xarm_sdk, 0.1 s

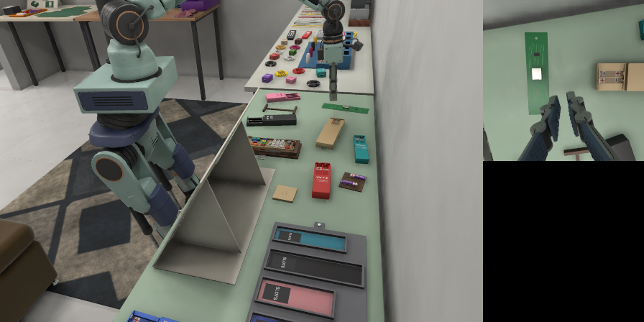R 639 229 76, 9 -4 -100, -7 -100 4, 15. Base. Camera 472 -951 588, -13 82 -56, 99 11 -6
arm.set_servo_cartesian([639.4, 229.3, 75.9, 177.9, -5.2, -3.9])
arm.set_gripper_position(90)
base.move(0.0, 0.0, 0.0)

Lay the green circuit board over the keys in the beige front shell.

arm.set_servo_cartesian([677.8, 256.6, 70.3, 179.4, -6.7, -14.9])
base.move(0.0, 0.1, 0.0)
